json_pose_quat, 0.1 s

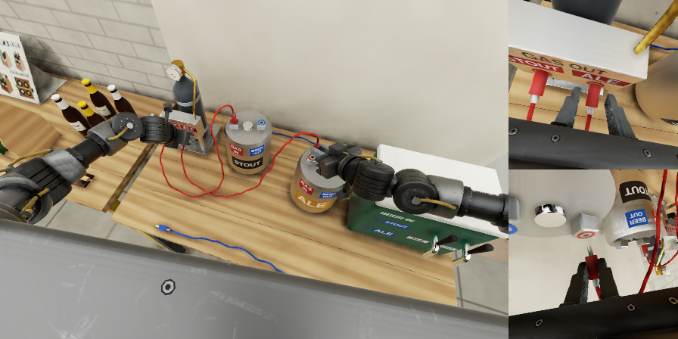R 549 -100 1037, 70 49 -52, -57 82 0, 16. L 619 361 903, 56 -10 -82, -13 -99 3, 36. Base. Camera 115 12 1599, 51 9 -86, 18 -98 0
{"right": {"position": [0.549, -0.100, 1.037], "rotation": [0.469, -0.259, 0.831, 0.149], "gripper": 0.016}, "left": {"position": [0.619, 0.361, 0.903], "rotation": [0.032, 0.953, -0.060, 0.295], "gripper": 0.036}, "base": [0.000, 0.000, 0.000]}

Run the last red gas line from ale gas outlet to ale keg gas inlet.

{"right": {"position": [0.550, -0.100, 1.041], "rotation": [0.468, -0.259, 0.831, 0.149], "gripper": 0.001}, "left": {"position": [0.620, 0.361, 0.903]}}
